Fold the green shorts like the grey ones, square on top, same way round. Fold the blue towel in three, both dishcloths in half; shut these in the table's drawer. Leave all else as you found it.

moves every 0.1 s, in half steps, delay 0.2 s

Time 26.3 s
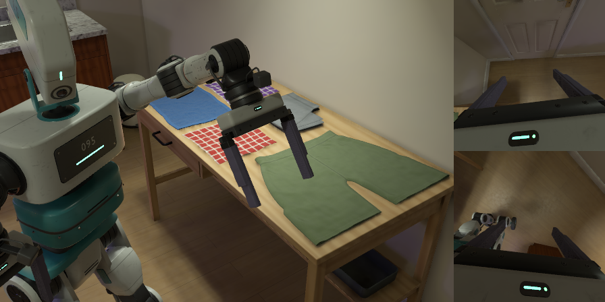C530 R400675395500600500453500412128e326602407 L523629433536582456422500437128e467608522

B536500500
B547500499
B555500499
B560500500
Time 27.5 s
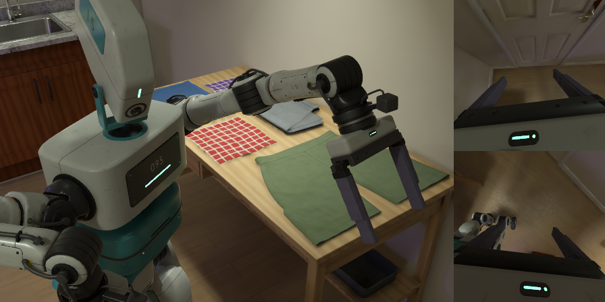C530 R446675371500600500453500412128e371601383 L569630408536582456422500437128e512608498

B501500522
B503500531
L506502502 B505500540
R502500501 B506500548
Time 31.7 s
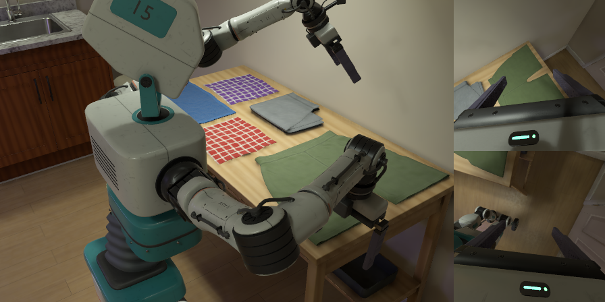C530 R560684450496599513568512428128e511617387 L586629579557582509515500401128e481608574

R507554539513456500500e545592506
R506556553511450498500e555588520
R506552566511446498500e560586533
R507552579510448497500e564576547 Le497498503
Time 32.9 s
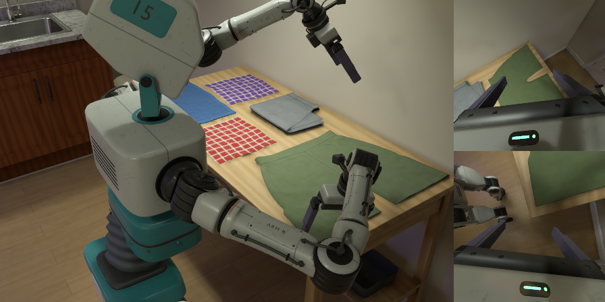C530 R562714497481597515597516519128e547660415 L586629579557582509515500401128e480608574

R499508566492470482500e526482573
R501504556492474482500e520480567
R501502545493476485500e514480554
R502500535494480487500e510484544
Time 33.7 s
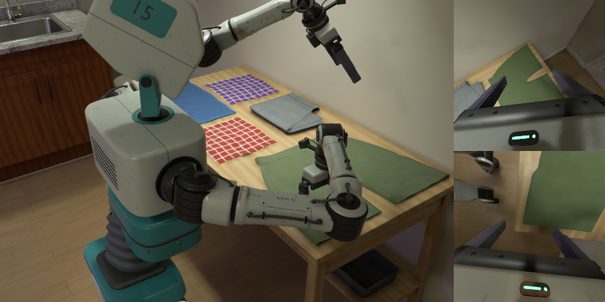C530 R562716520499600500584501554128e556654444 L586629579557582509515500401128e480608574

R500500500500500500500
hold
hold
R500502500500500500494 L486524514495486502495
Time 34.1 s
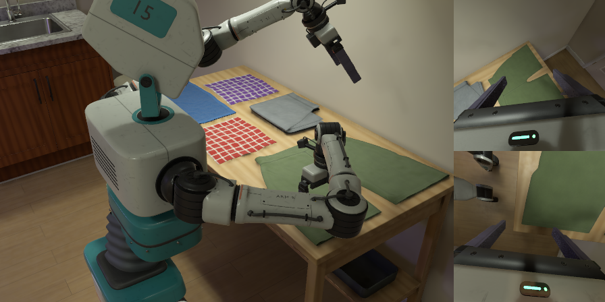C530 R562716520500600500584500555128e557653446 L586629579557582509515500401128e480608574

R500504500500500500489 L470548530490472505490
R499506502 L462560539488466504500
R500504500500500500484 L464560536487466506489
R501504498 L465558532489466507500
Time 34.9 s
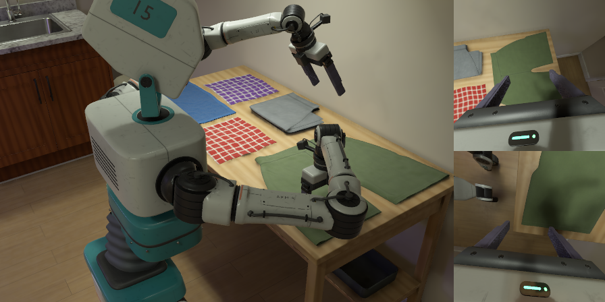C530 R562718520500600500584500555106e557654446 L574649590546587518552490415108e473611594

R500504500500500500494 L465558532489468507495
R500504500 L464556534487466506500
R500504500500500500495 L462558533487466506495
R500504500 L463558531489466507500
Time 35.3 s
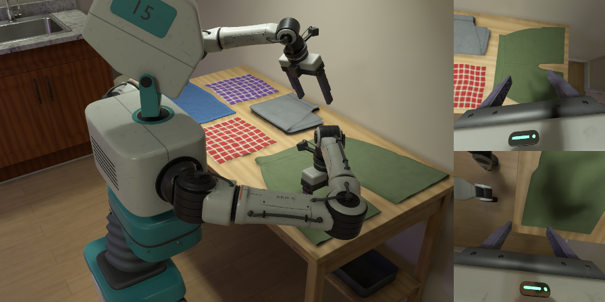C530 R562719520500600500584500555095e557655446 L566661597538590521572485432098e469615601

R500506500500500500494 L463556531489466507495
R500506500 L463558531487466506500
R500504500500500500495 L463558531488468504495
R500504500 L465558532490468505500
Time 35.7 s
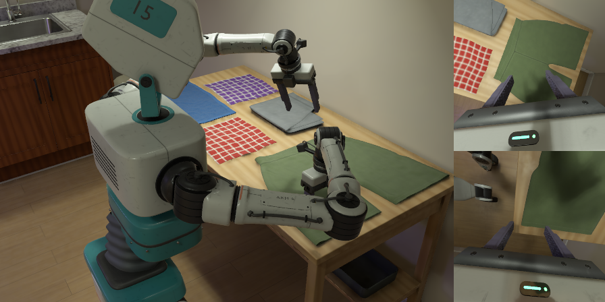C530 R562720520500600500584500555084e557655446 L558674604528593521588484455088e466619607

R500504500500500500494 L466556530489466507495
R500506500 L464556529487466506500
R500506500500500500495 L463556531487466506495
L464558529489468507500
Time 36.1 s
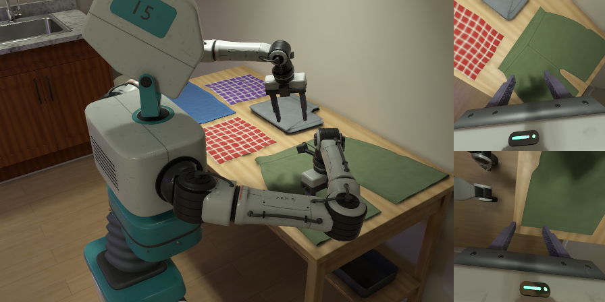C530 R562721520500600500584500554073e556655446 L550687611520596519597484480078e463624612

R500504500500500500494 L466558530490468505495
R500504500 L466556530488466504500
R500504500500500500495 L464556529487466506495
R500504500 L464556529489466507500
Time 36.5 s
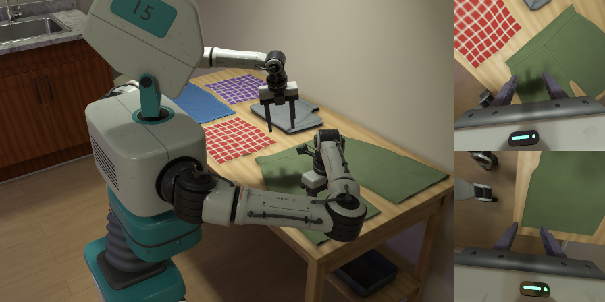C530 R562722520500600500584500554062e556656446 L542699617512598515599487506068e460630616

R500506500500500500495 L464558528490466505495
R500506500 L466556530490468505500
R500504500500500500494 L466556530488468504495
R500504500 L466556528488466504500
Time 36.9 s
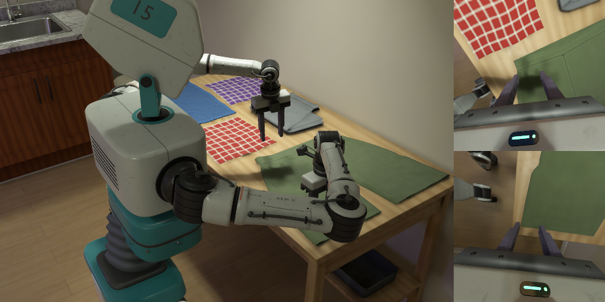C530 R562723520500600500584500554052e556656446 L534712623505600508594493532058e456637620

R500504500 L468552524490468505500
L481532517494482504500
L494510506
L500498500500500500500
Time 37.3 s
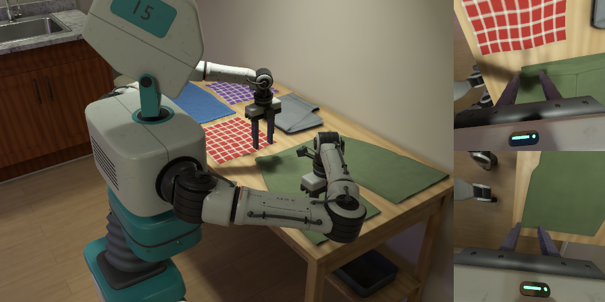C530 R562723521500600500584500554046e556657446 L527723629500600500584500554053e453643622

hold
hold
hold
R503526497 L501526496
R506552496 L503550492
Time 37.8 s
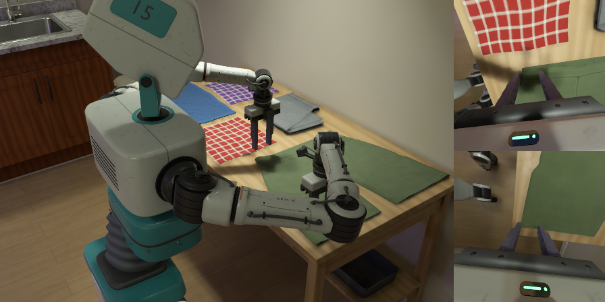C530 R562724521500600500584500554046e556657446 L527724630500600500584500555053e453644622

R506562496 L502562490
R505556498 L503556491
R503538499 L500540494
R502520501 L501522498
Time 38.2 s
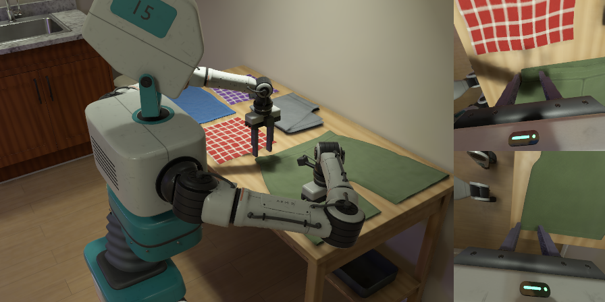C530 R563732520500600500584500554046e556661445 L527732628500600500584500554053e454648622

R500512500 L500512500
R500510500 L500510500
R500506500
hold
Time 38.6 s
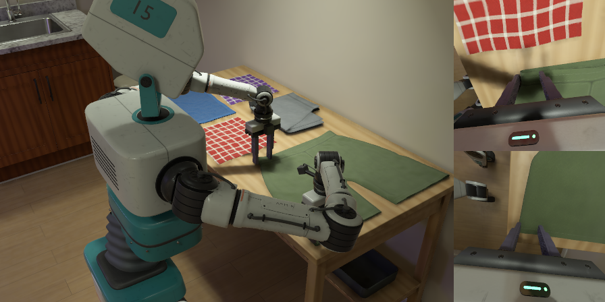C530 R563738520500600500584500554046e555663445 L527738627500600500584500554053e455651621

L500500500
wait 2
R500502500 L500502500
R500504500 L500504500
R500506500 L500506500
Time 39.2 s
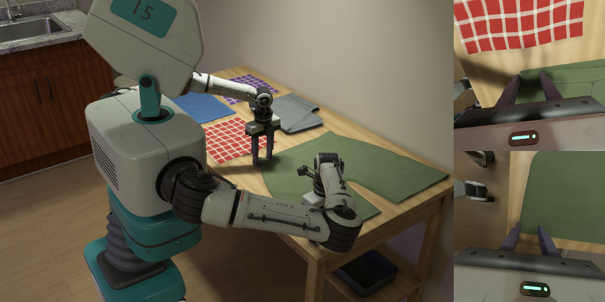C530 R563739520500600500584500554046e555664445 L527739627500600500584500554053e455651621

L500506500
R500506500
hold
hold
R500504500500500500494 L500504500499500502494
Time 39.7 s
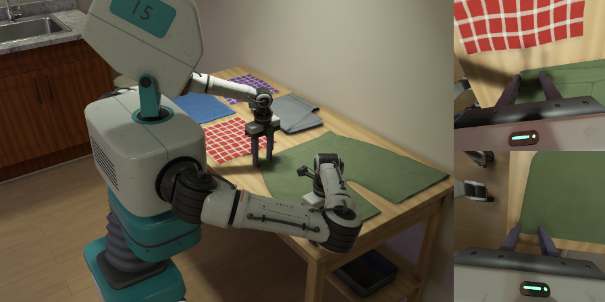C530 R563740520500600500584500554046e555664445 L527740627500600500584500554053e455652621

hold
hold
L500504500500500500500
hold
hold
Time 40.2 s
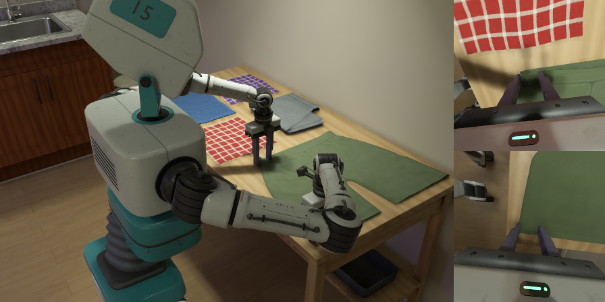C530 R564739520501600500584499554040e555664445 L527740628500600500584500555047e455652621

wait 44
R500506500499500502494 L498504499499500502492
hold
hold
hold
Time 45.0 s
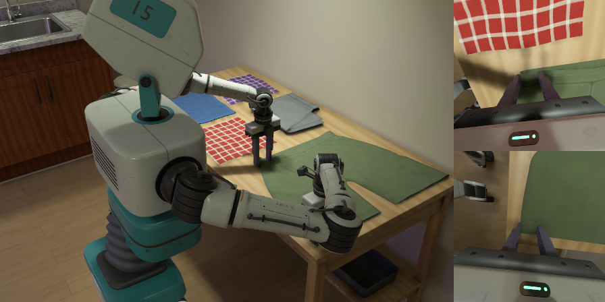C530 R564740520500600500584500554040e555664445 L527739628500600500584499555047e455652621

hold
hold
R499506497499500502494 L498506499499500502494
hold
hold
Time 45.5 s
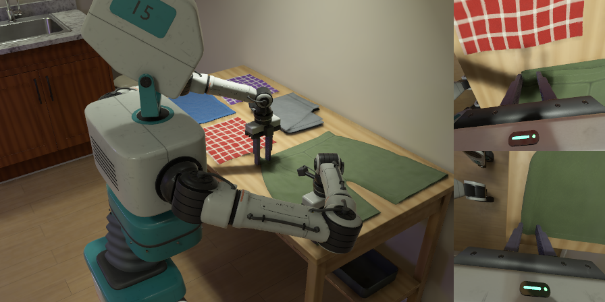C530 R564739520500600501584500554028e555664445 L527739628501600500584499555034e455652621

R499506497498500499500
R499506497498500499494 L497504501499500502493
hold
hold
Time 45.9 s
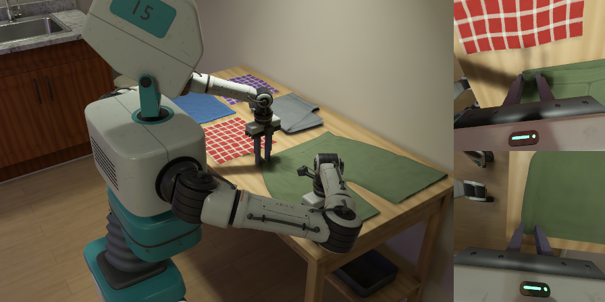C530 R564739520501600500584499554023e555664445 L528739628500600500584499555027e455652621

hold
R499506497499500502494 L496506499500500500493
hold
hold
L497504501
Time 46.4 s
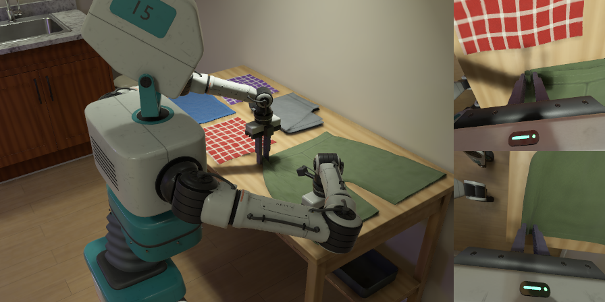C530 R563739520500600500584500555017e555664445 L528740627501600500584499555020e455652621

R501506498500500500494 L497504501499500502493
hold
hold
hold
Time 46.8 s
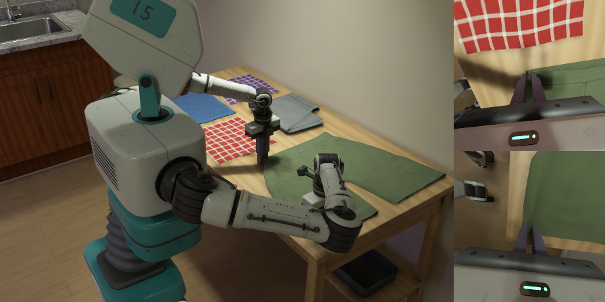C530 R563739520500600501584499555012e555664445 L527739627501600500584499554014e455652621

R501506498497500501496 L497506501499500502494
hold
hold
R500506500500500500500
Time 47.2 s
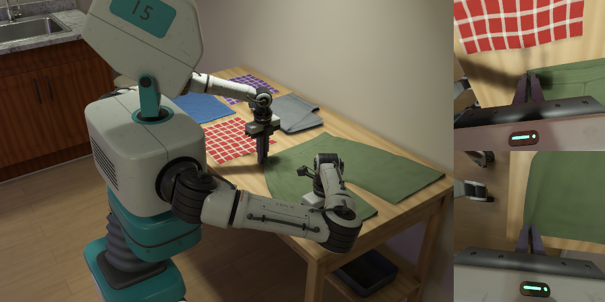C530 R563739520500600500584500555007e555664445 L527739627501600500584499554009e455652621

R500506500500500500495
R501506498
hold
hold
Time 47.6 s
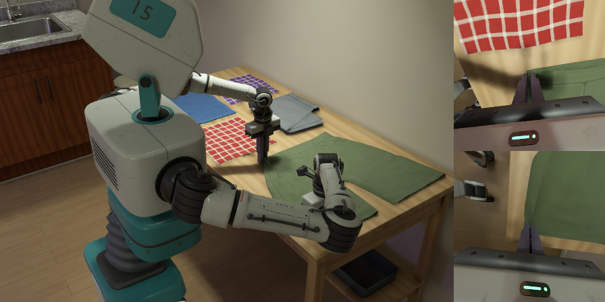C530 R563739520500600500584500555002e555664446 L527739627501600500584499554009e455652621

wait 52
R501490498 L496498499
R499476497 L492490497
R498466499e504478499 L491484497
R497464497 L492480497500500500495
R499464497 L494478498
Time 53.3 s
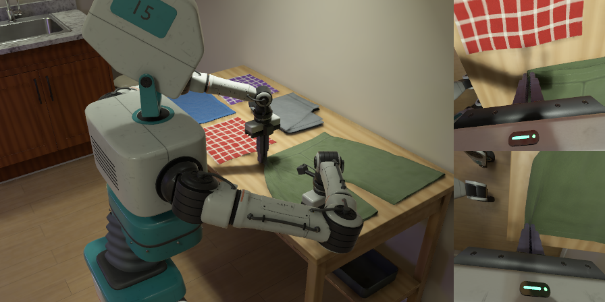C530 R563737520500600500584500555002e555663445 L527738627500600500584500554007e454651621

R499466497 L492478497
R493466495 L489480494
R488466493 L484482490
R486468491 L484482490
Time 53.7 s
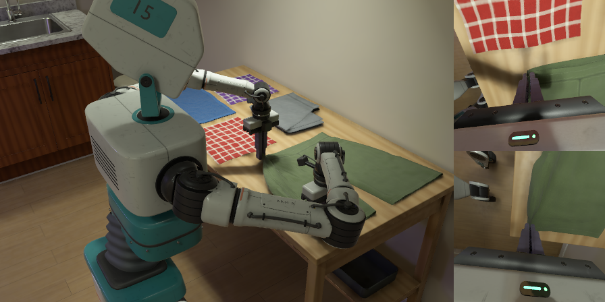C530 R563728519500600500584500555002e556658444 L525733626501600500584500554006e451648623

R486468491 L484482492
R486468491 L484482490
R486468491 L483482489
R486468491 L483482489
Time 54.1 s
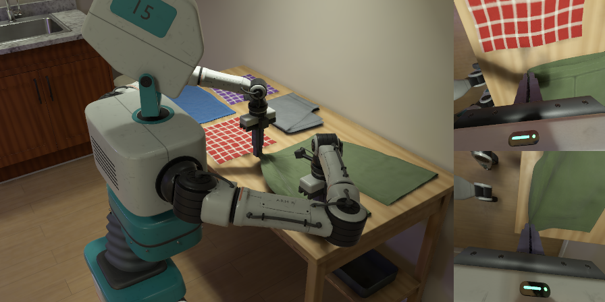C530 R560722518500600500584500555002e556656442 L522730624501600500584499554004e448646625

R486468491 L484482490
R486468491 L484484490
R486468491 L484484490
R486466491 L483482489
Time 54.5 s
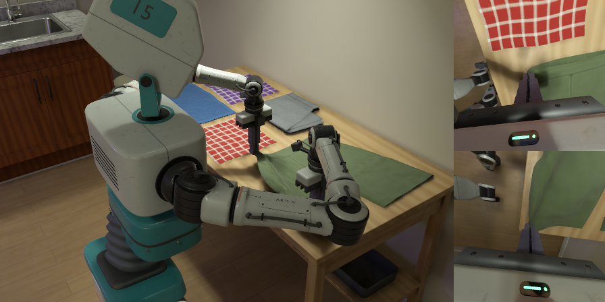C530 R557715516500600500584500555002e556654440 L519726622501600500584500554004e444644626

R486470491 L484482490
R491482495 L489490494
hold
hold
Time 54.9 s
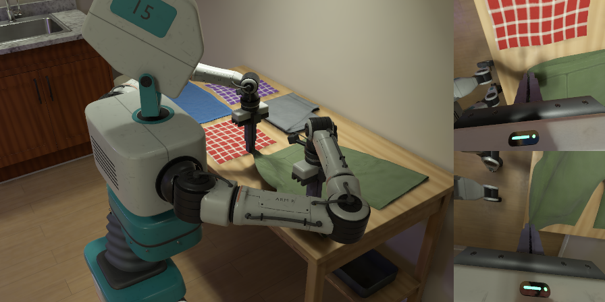C530 R554708514500600500584500555002e556651439 L515722620501600500584499554004e441642627

hold
hold
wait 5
R488494491 L488498491e493488502
R474488484 L476496485e483486505
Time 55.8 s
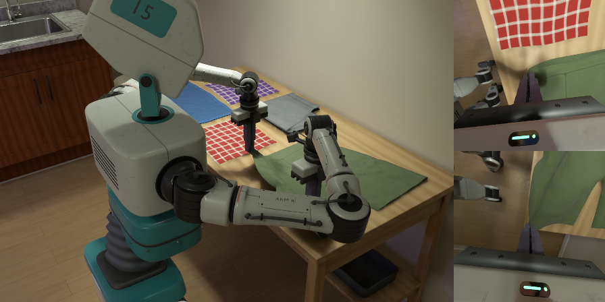C530 R554707514500600500584500555002e556651439 L515722619500600500584500554004e441642628

R469486480e498488482 L471494481e478494507
R471486479 L469496480
R471488481 L470496483
R471488481 L470496483
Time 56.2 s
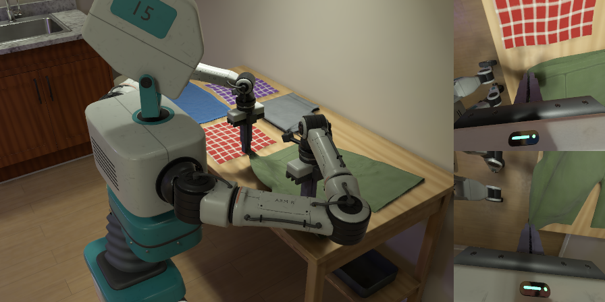C530 R550705511501600500584499555002e556650437 L511721617501600500584499554004e437640628

R469488480 L471496481
R469486480 L470496483
R471486481 L470496483
R471488481 L470496483
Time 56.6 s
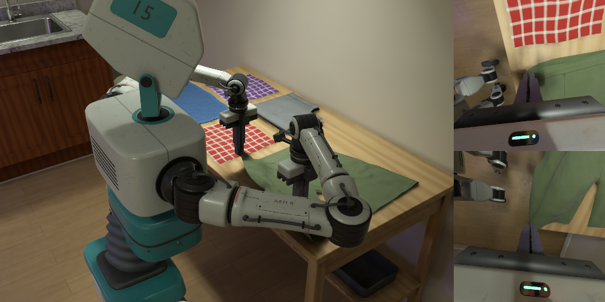C530 R543703507500600500584500555002e555648433 L504720613501600500584499554004e432640630

R471488481 L473496482
R470488478 L473494482
R470488478 L471494481
R473488482 L472496483
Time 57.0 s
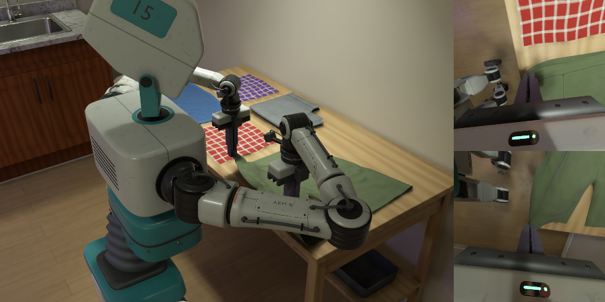C530 R537700503500600500584500555002e554647431 L498719609501600500584500554004e427640631

R483492489 L483500489
hold
L500500500
hold
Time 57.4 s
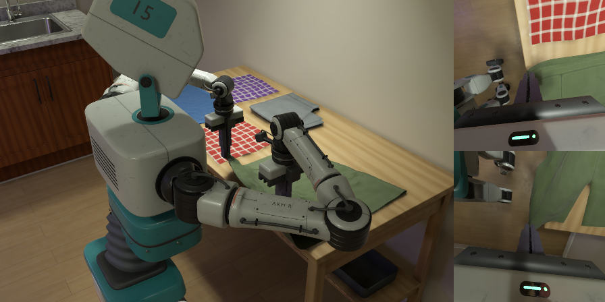C530 R531698499500600500584500555002e554646429 L493719605501600500584499554004e423640631

hold
hold
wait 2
R516486510 L506492506
R533474521 L515484512
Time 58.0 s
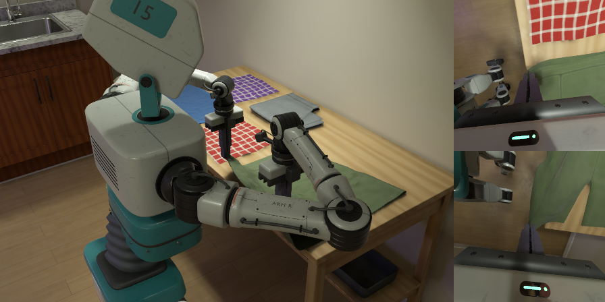C530 R532698499500600500584500555002e554646429 L493719605500600500584500554004e423640631

R540470525 L519480513
R539470527e505478521 L519482511502500501500
R537470526e504470518 L519482511
R538470524e502468518 L519480513
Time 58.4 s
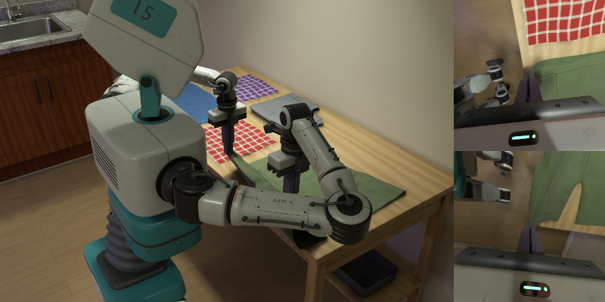C530 R538693503499600500584501555002e555645432 L496715607500600500584500554004e424639631

R540470525500500500500e502472518 L519482513
R541472528e502472524 L521484514
R541472528e501470522 L522486515
R540472525e501476522 L522486515
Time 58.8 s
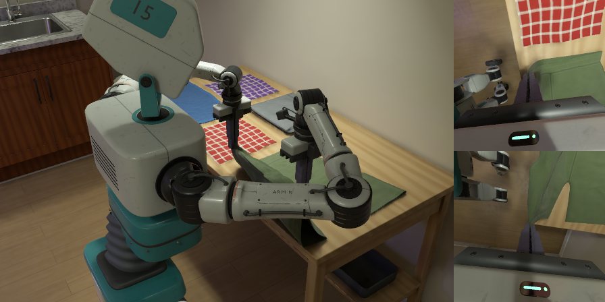C530 R548686510499600499584501555002e555637438 L501711610500600500584500554004e428637630

R540472525e501480522 L521484514
R539474527e499476525 L521484514
R541478528e497472525 L522488515
R545484529e498478529 L524492515
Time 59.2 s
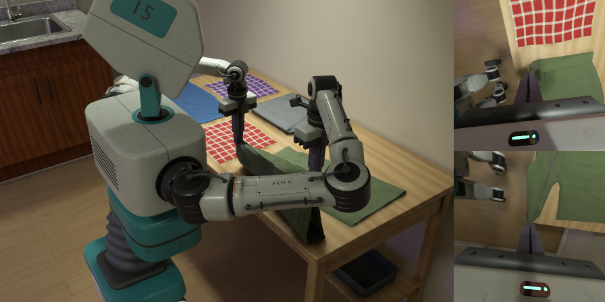C530 R555680515499600500584501555002e556633442 L505708613500600500584500554004e431636630

R547486530 L524494515
R545486529 L524494515
R545486529 L524492515
R544488531 L524492515
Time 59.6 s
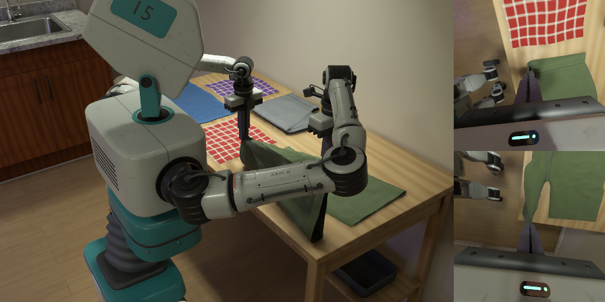C530 R565677521499600499584501555002e555628449 L510707616500600500584500554004e435635628

R546494532 L524496515
R547498530 L524500517
R547502530 L524502517
R547502530 L524502517
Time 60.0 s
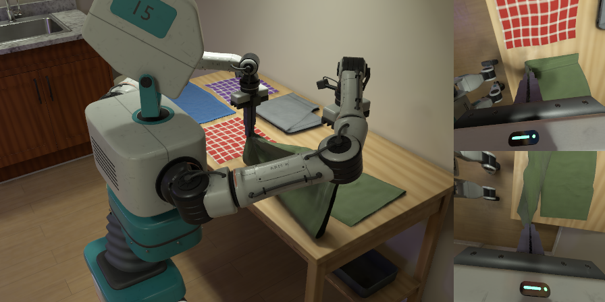C530 R576675529499600499584501555002e555627460 L516705620500600500584500554004e441635627

R546502532 L524500515e525494490
R543502528 L522500515
R525502518 L514500509
R511500506
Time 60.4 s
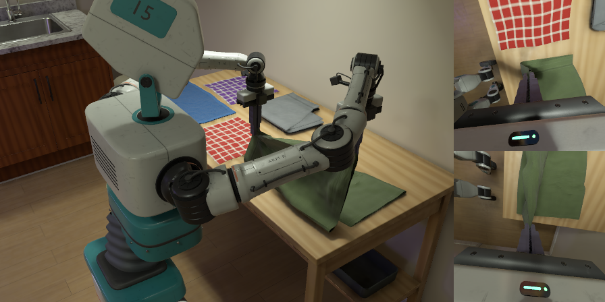C530 R586675535499600500584501555002e552627472 L521705624500600500584500554004e446635625

L500498500
hold
hold
R499500497 L500500500
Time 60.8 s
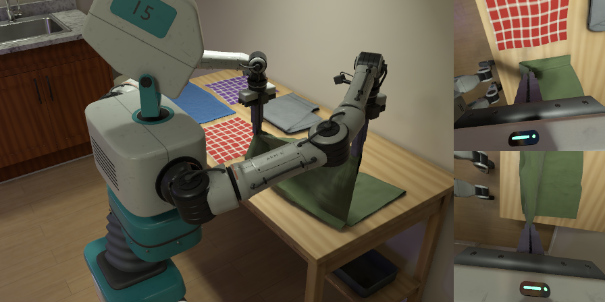C530 R587675536500600500584500555002e552627473 L522706624500600500584500554004e446635625

R498498495 L501500498 B501500501
R496498494 L499500496 B502500502
R494500494 L496500494 B504500503
R493500491500502500500 L494500494 B505500504
